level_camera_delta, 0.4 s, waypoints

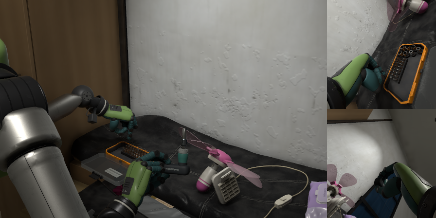R -6 631 1041, 78 13 61, -11 -94 34, 19, tips 17 29 124, 23 63 126, 6 62 125, -10 41 57, -20 38 53. L -130 792 1517, 19 96 19, -97 21 -14, 0, tips 21 -44 80, 17 -48 125, 6 -44 74, -10 -40 66, -22 -39 60. Camera 1590, -1 41 91, 100 1 0

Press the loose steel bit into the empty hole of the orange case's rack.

R500499500500500500485t501526490i498486496m500488495r500500499l501500501 L501509500495499500500t501500500i500500500m500500500r500501500l500500500
